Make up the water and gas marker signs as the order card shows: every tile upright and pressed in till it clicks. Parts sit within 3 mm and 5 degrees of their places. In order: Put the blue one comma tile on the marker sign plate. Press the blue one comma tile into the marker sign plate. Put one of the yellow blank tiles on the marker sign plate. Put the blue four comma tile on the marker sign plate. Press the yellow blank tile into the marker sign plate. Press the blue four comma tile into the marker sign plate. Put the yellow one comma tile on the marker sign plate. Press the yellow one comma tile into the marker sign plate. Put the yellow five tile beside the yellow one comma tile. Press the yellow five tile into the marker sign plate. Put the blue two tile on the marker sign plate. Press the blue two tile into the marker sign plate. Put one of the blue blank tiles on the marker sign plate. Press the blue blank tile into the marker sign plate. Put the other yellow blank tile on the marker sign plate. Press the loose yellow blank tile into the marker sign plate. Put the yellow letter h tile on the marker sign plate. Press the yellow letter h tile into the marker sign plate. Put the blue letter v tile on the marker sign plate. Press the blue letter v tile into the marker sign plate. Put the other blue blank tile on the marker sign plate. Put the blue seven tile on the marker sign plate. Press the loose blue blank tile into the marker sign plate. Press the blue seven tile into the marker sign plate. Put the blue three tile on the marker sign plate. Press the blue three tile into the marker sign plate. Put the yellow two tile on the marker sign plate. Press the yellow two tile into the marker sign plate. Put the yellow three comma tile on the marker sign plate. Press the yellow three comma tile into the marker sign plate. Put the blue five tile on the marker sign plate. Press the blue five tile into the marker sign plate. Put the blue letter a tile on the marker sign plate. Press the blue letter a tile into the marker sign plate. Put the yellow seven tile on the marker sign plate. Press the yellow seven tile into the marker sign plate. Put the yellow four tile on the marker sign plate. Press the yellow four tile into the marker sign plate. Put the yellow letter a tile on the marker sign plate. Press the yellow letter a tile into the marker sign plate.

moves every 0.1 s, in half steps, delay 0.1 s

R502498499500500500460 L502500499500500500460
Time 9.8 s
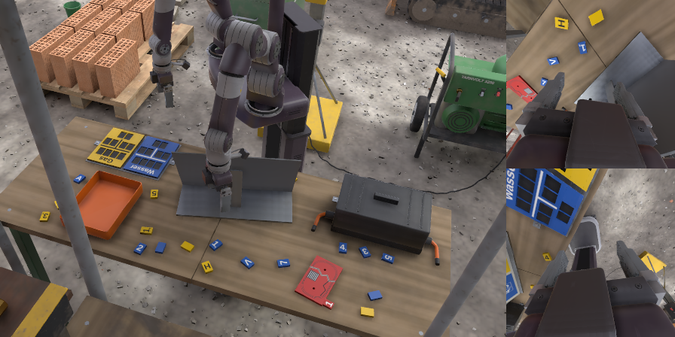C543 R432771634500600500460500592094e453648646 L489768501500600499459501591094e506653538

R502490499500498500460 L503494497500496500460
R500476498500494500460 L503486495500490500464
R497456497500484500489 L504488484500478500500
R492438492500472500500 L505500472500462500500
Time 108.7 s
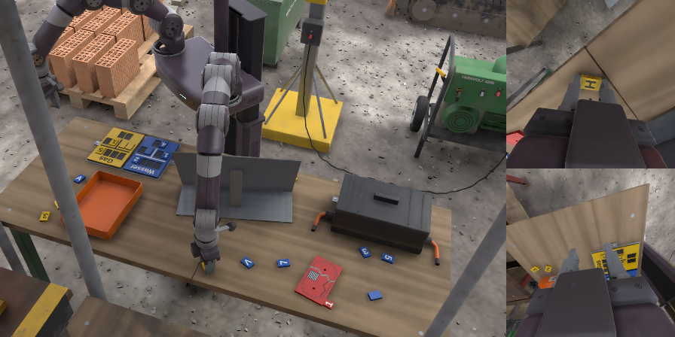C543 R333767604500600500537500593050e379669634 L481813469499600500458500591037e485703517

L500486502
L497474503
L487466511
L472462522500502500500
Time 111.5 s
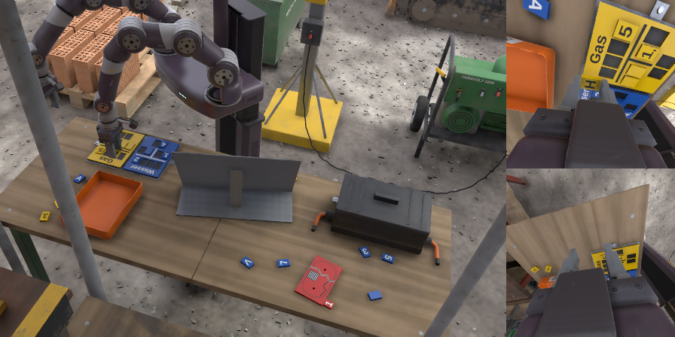C543 R333767604500600500537500593050e379669634 L389800585500600499525501597037e421679587

L478526550502510500500
L486522534
L494514517500504502500
L499508506
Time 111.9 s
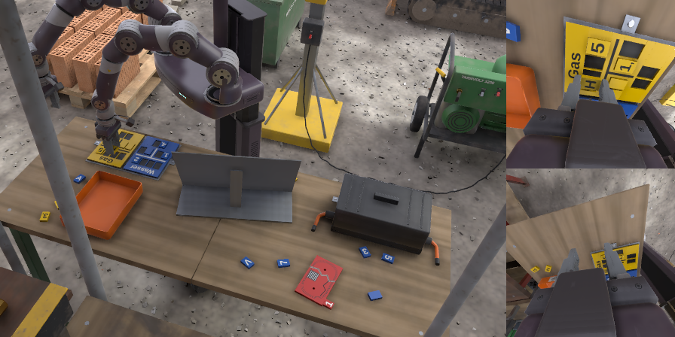C543 R333767604500600500536500593050e379669634 L384805595500600500530500595037e418685594

hold
hold
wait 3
L504498499
L505498497
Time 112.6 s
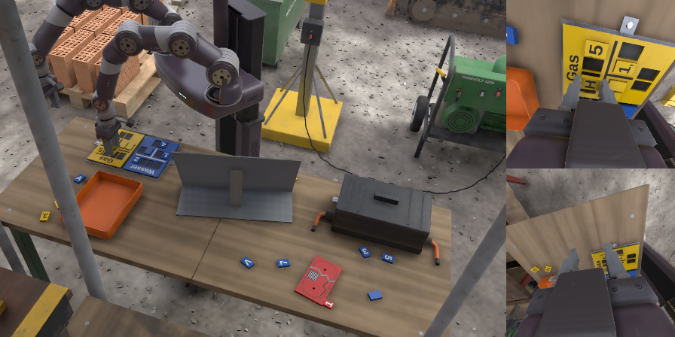C543 R333767604500600500537500593050e379669634 L384806595500600499531501595037e418686595

hold
hold
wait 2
L502500500502500500500
hold
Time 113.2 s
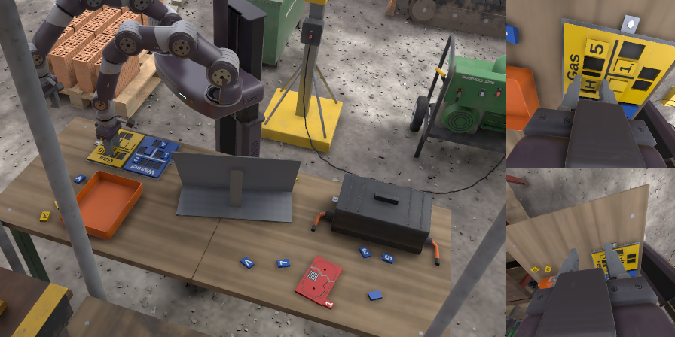C543 R333767604500600500537500593050e379669634 L384806595500600500531500595037e418686595

hold
hold
L502506500500498500500
L502516500
L502518500
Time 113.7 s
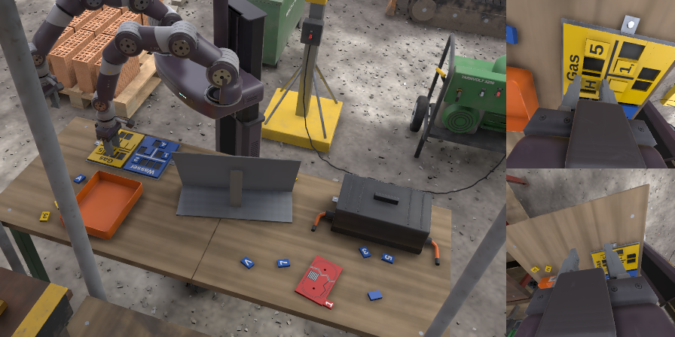C543 R333767604500600500537500593050e379669634 L384807595500600500531500595037e417687595

L502516500
L502512500
L504510501500500500510
L502508500500500500508
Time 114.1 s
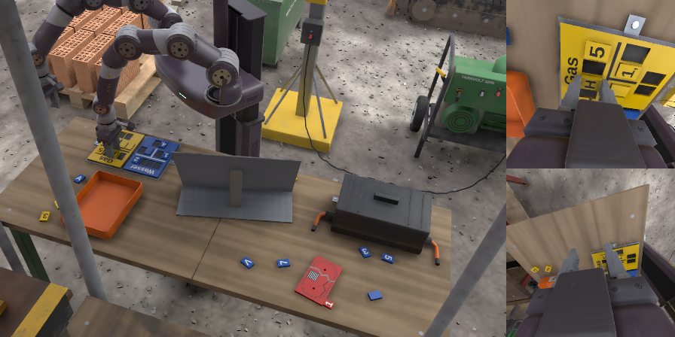C543 R333767604500600500537500593050e379669634 L384810595500600500530500595037e416690595

L502500500
L502488500
L502478500
hold
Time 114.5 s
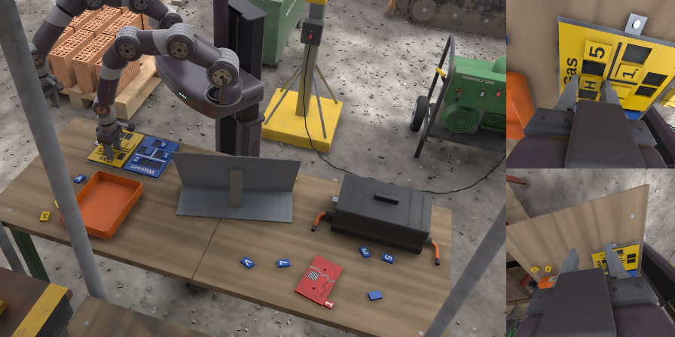C543 R333767604500600500537500593050e379669634 L384811595500600500530500595045e416690595

hold
hold
L502498499500500500479
hold
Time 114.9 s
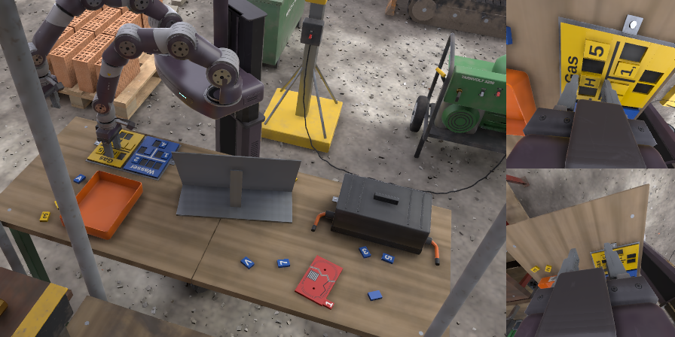C543 R333767604500600500537500593050e379669634 L384809595500600500530500595045e417689595

hold
hold
L502504500
L502514500
L502520500
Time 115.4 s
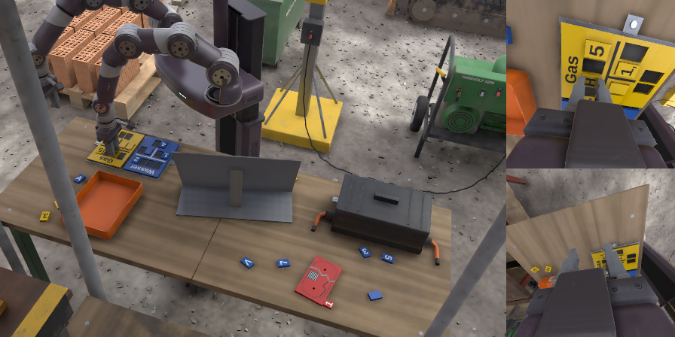C543 R333767604500600500537500593050e379669634 L384809595500600500530500595024e417689595

L502524499
L502528500
hold
hold
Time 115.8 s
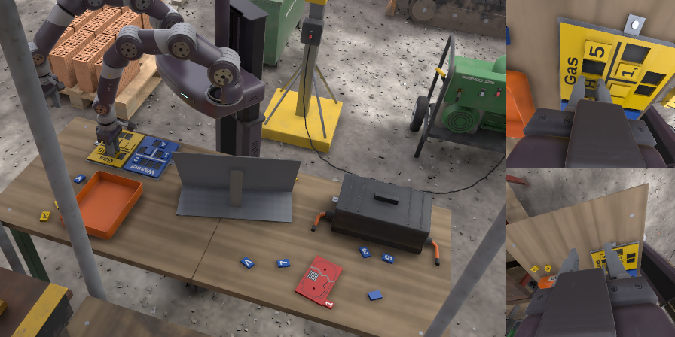C543 R333767604500600500536500593050e379669634 L384810595500600500530500595024e416691595

hold
hold
L502528499500500500500
hold
hold
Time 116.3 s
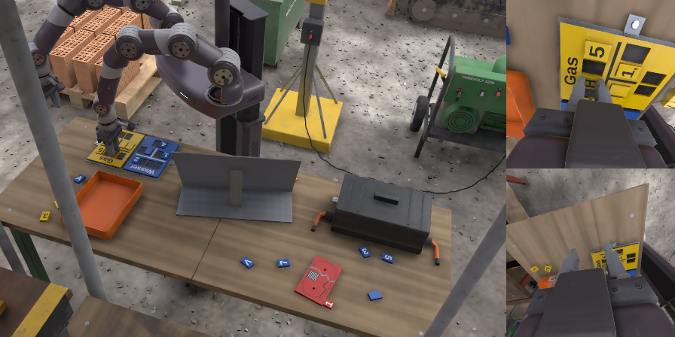C543 R333767604500600500537500593050e379669634 L384810595500600500530500595024e416691595

L502514500
L504500499
L508484492500498500500
L517470479500496500526
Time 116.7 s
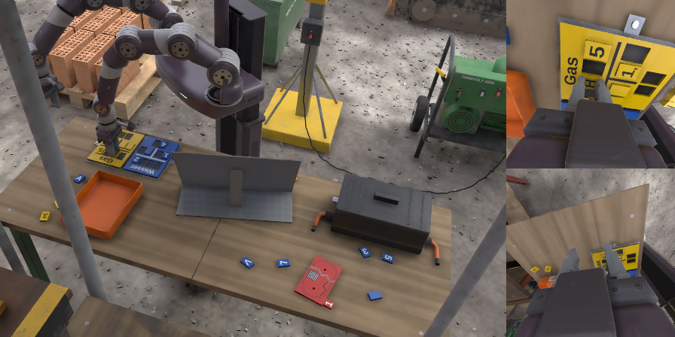C543 R333767604500600500537500593050e379669634 L384810595500600500530500595024e416690595

L530460460500494500500
L543458442500490500500
L554456420500484500500
L560458403500480500500
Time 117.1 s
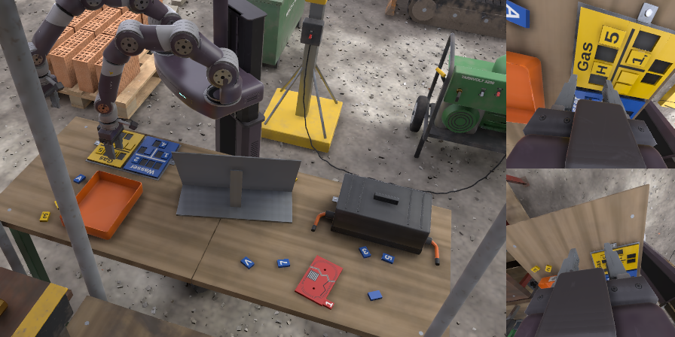C543 R333767604500600500537500593050e379669634 L389803587500600500526500597050e420682589

L567462391500478498500
L567464384499478498500
L567468383499478498500
L564474380498478500500
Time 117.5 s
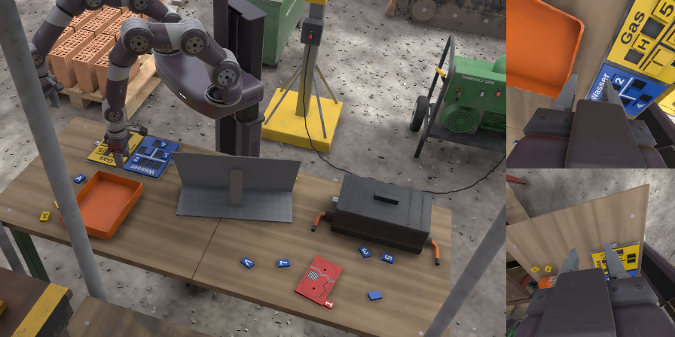C543 R333767604500600500537500593050e379669634 L402795565500600501511499599050e429672573

L559480376498478500500
L553488373499478498500
L548496370499478498500
L544504369498478500500
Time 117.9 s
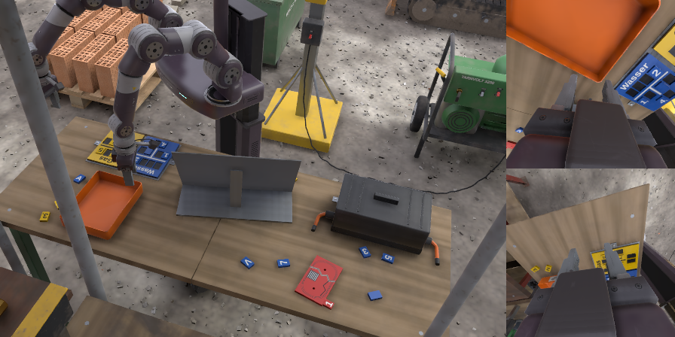C543 R333767604500600500537500593050e379669634 L414790539500600501495499600050e439670557

L549512372498478500500
L559516376498476500500
L580516392498476500500
L600510409498478500500
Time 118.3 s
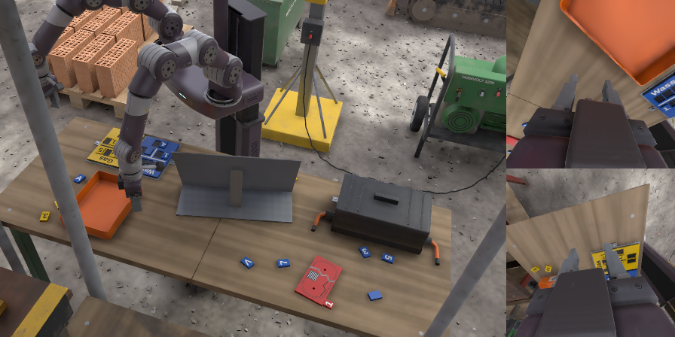C543 R333767604500600500537500593050e379669634 L424793512500600501479499598050e448676541

L616506427498478500500
L625502442496478499500
L629500451497478497500
L632500458499478498500
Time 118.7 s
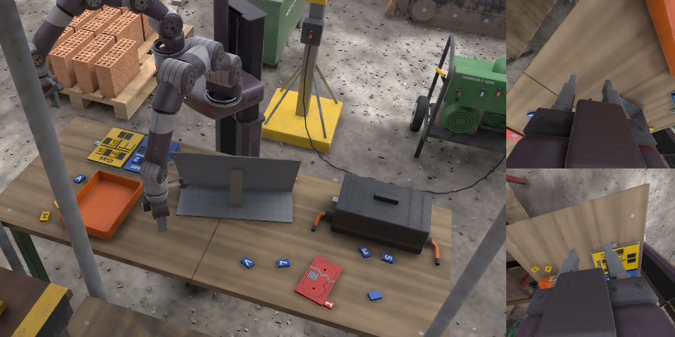C543 R333767604500600500537500593050e379669634 L446795495499600500463499593050e463678531

L635504462500478498500
L634508464500478498500
L634512464499478498500
L632516464499476498500
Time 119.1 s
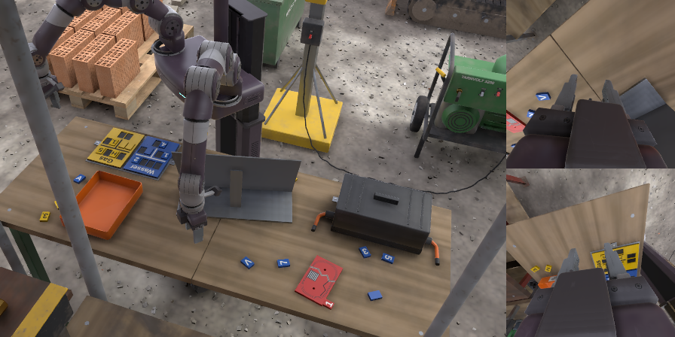C543 R333767604500600500537500593050e379669634 L474796486499600501449499586050e480680525

L623520466498476500500
L612522469498478500500
L594522475499482498500
L576524481499484498500
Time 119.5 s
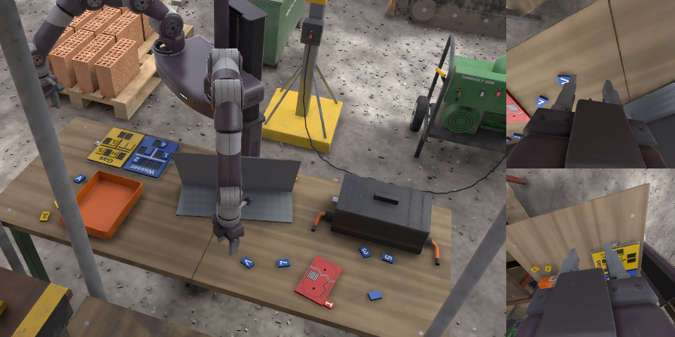C543 R333767604500600500537500593050e379669634 L500800478499600500435499576050e497687521

L555522486499488498500
L535520492500492498500
L517514496
L509508498
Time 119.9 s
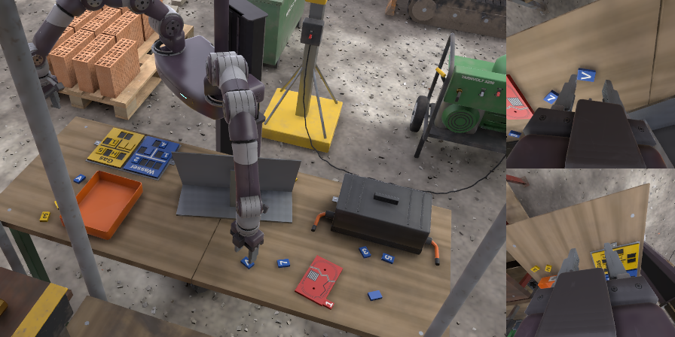C543 R333767604500600500537500593050e379669634 L512805475500600501429499570050e504694520

L504502501498500500500
hold
hold
hold
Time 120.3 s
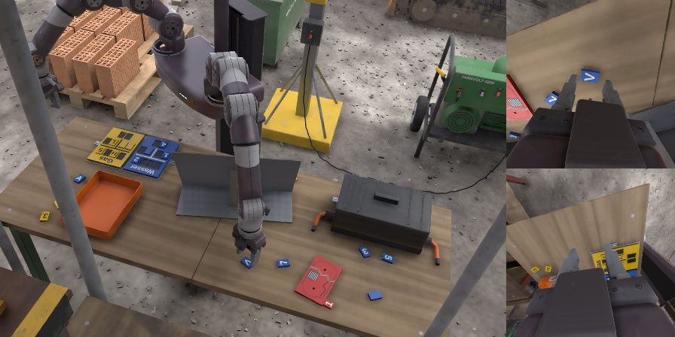C543 R333767604500600500537500593050e379669634 L513806474500600500428500570050e505696520

hold
hold
L499496504
L497496505
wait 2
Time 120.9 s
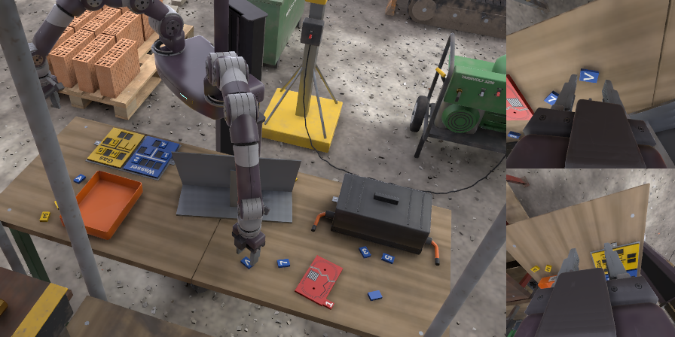C543 R333767604500600500537500593050e379669634 L512806475500600500429500570050e504695520

hold
L501510502500498500500
L504520501
L504526501
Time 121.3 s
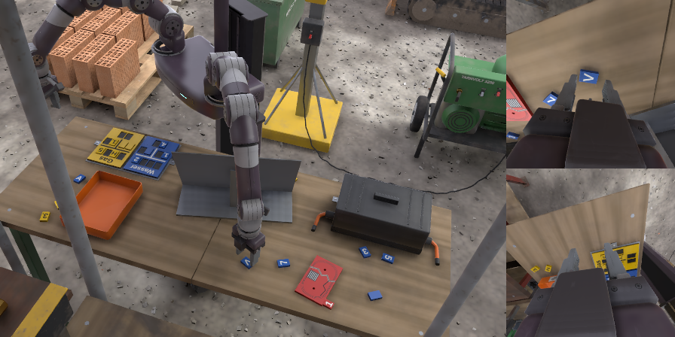C543 R333767604500600500537500593050e379669634 L513808475500600500428500569050e504696520

L502522500
L500516502
L500508502
hold
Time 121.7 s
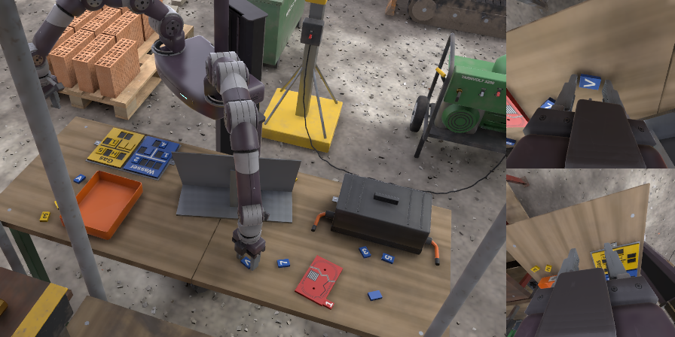C543 R333767604500600500536500593050e379669634 L513812474500600500428500569050e505701519

L501498504500500500476
hold
hold
L500498502
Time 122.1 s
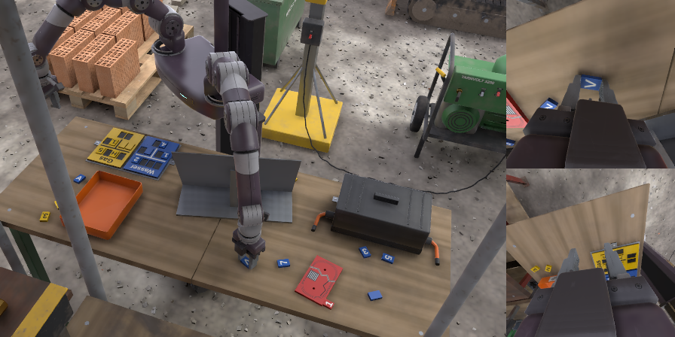C543 R333767604500600500537500593050e379669634 L513813475500600500428500569037e505701519

L500496502
L500486502
L497474503
L486468509
L468466515500504500500
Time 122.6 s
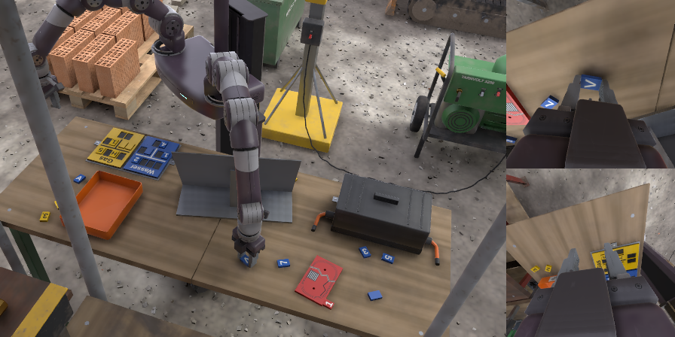C543 R333767604500600500537500593050e379669634 L512809475500600500428500569037e504699519

L445466522500508500500
L424464527500512500500
L402464532500516500500
L386464538502520500500
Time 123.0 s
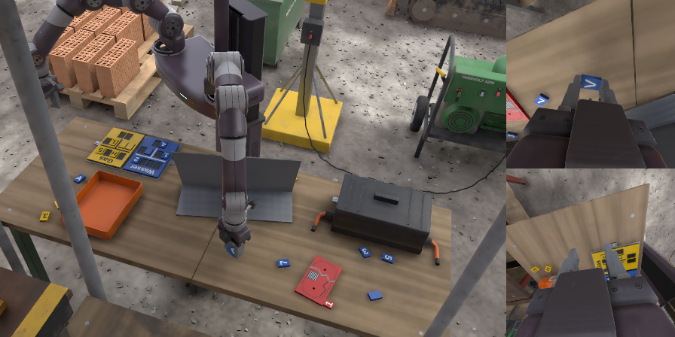C543 R333767604500600500537500593050e379669634 L499803479501600500433501574037e497690521

L379464541501524502500
L377468540501524502500
L374472536500524502500
L373476533500526502500
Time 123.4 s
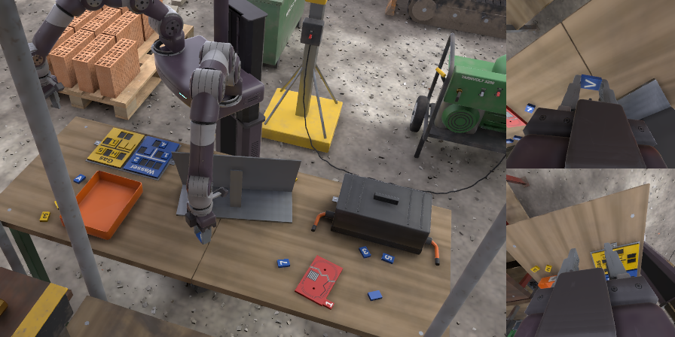C543 R333767604500600500537500593050e379669634 L474796487501600500446501584037e482680525

L371480531501526502500
L371486531502524500500
L371492533500524500500
L375498540500524502500
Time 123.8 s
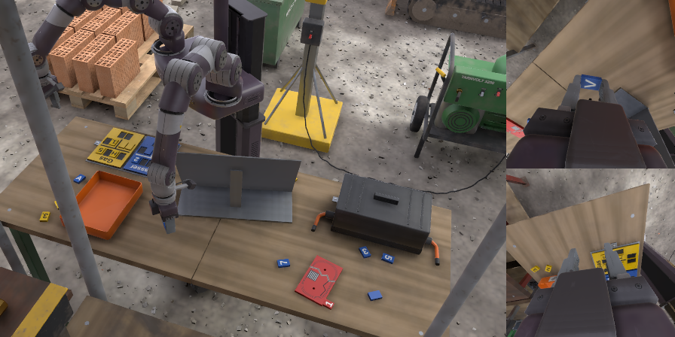C543 R333767604500600500537500593050e379669634 L447793493501600500462500592037e465678530

L388500564501524502500
L407500589501526502500
L429496608500526502500
L450494624500524502500
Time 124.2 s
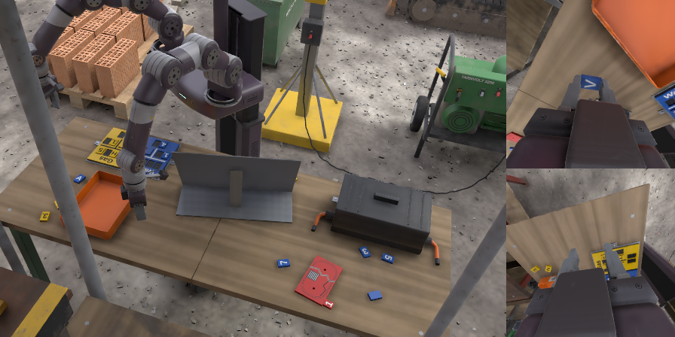C543 R333767604500600500537500593050e379669634 L425793508501600500479500598037e450678538

L467494630502524500500
L476498632502524500500
Re498506500 L485504632502524500500e462480563
L492508634502524500500
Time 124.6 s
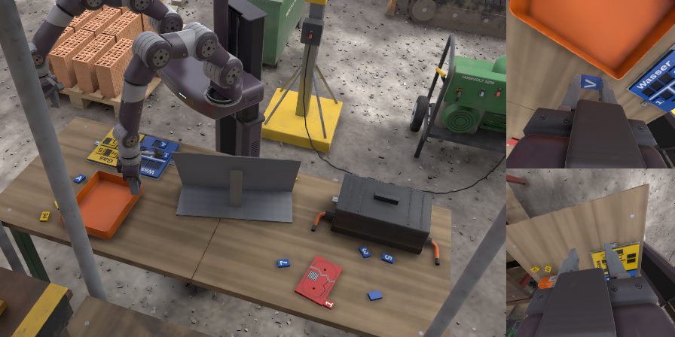C543 R333767604500600500537500593050e379669634 L418792535500600499496501600037e442671552

L499516633502526500500
L505522631502526500500
L510526622502524500500
L511528610502524500500
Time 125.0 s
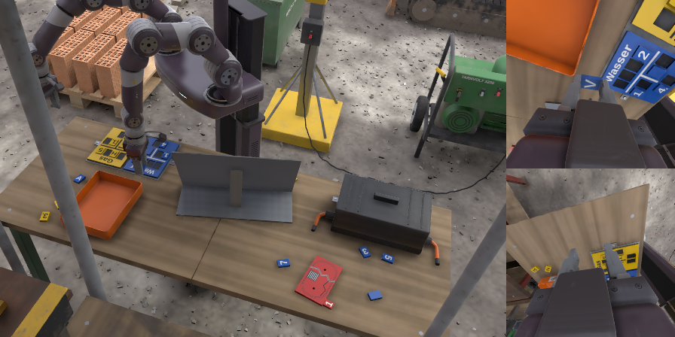C543 R333767604500600500537500593050e380669634 L418796563500600499514501599037e434670568

L511530589502522500500
Re496502499 L512532571500516500500e491530553
Re498500500 L509528549500512500500e502530542
L507522532500508500500e502524527
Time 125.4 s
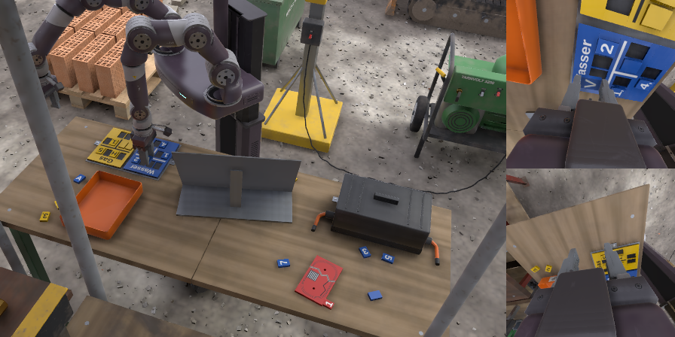C543 R333767604500600500536500593050e379669634 L420803580500600500528500596037e429675581

Re500502500 L504514517e497516514
Re498500500 L502510507500502500500e497512505
hold
hold
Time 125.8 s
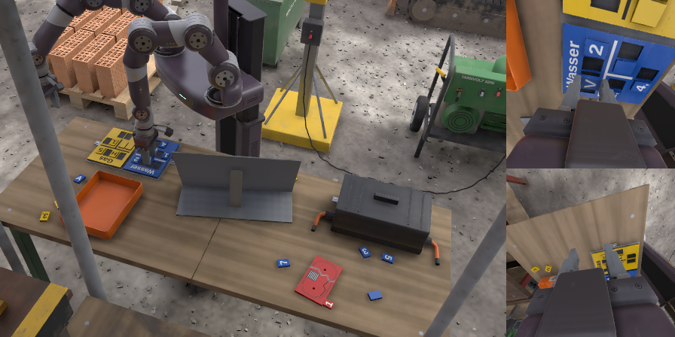C543 R333767604500600500536500593050e379669634 L420806584500600500531500595037e430678585

hold
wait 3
L504500499
hold
hold
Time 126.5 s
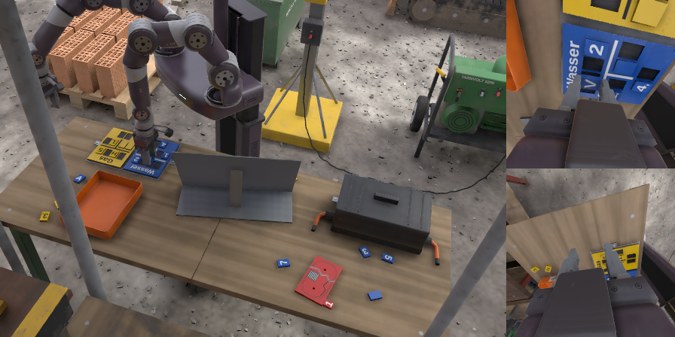C543 R333767604500600500537500593050e379669634 L421806583500600500531500595037e430679585

hold
Re498500500 Le510502502
L502498500500500502500
hold
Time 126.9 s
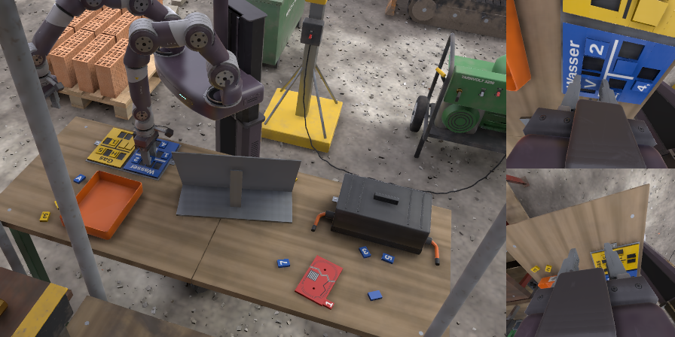C543 R333767604500600500537500593050e379669634 L421806583500600500531500595037e430679585

hold
L502500500
hold
L502500500
L502508499
L502516499
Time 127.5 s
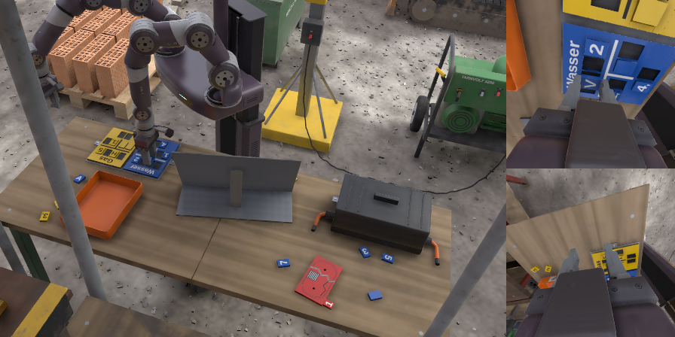C543 R333767604500600500537500593050e379669634 L421806583500600500531500595037e431679585

L502518500500498500500
L500516500
Re498500500 L502512500e504516501
L502510500500500500510e504510501
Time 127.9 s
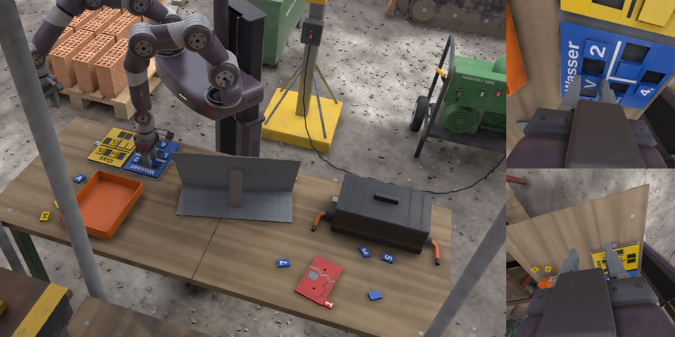C543 R333767604500600500537500593050e379669634 L421810583500600500530500595037e429683585

L502506500500500500508e500506500
Le498504500
L502500500
L502498500
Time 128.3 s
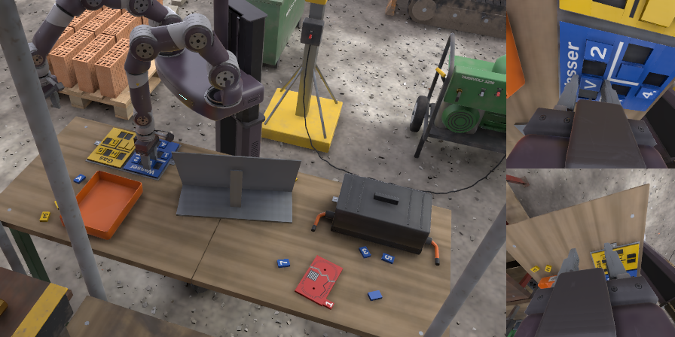C543 R333767604500600500537500593050e379669634 L421811583500600500530500595045e430684585

L502488500
L502478500
hold
Le494498501
